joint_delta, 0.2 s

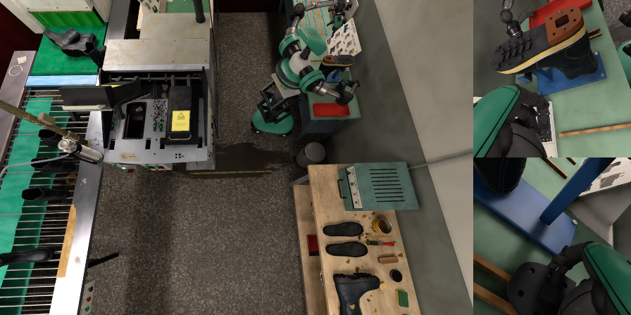R joints 89 50 -101 81 119 -45 -56, 558 -187 804, 0 0 -100, 35 94 0, 73, tips 15 1 125, 24 88 125, 6 90 125, -10 41 58, -21 40 53. L joints 126 53 -96 84 124 -94 -53, 492 241 1125, -1 24 -97, -2 97 24, 71, tips 15 12 123, 15 -104 124, 6 -43 74, -10 -40 66, -21 -39 59. Torso joints 228. Base. Camera -930 -908 2448, 11 25 -96, 93 -38 1

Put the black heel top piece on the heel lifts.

R525516506526490480526485t500511501i500495500m500494499r500500499l500501499 L500501500501500500500500t500500500i501499500m500500500r500500500l500499499 B500500500
